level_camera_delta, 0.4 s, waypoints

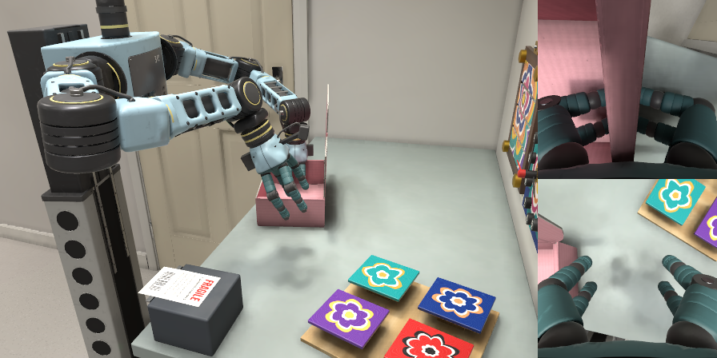R 33 375 753, 44 89 -7, -12 -1 -99, 81, tips 19 -49 131, 19 49 131, -19 49 131, -19 -49 131. L 57 520 1127, 1 100 -1, 11 1 99, 5, tips 19 9 107, 19 -12 106, -19 -13 106, -19 8 105. Base. Camera 517, -2 40 91, 100 5 0

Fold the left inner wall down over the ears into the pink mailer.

R499501495501500500501t500500500i500500500m500500500r500500500 L499499495501500500495t500498498i500504498m500503498r500496498 B500497500
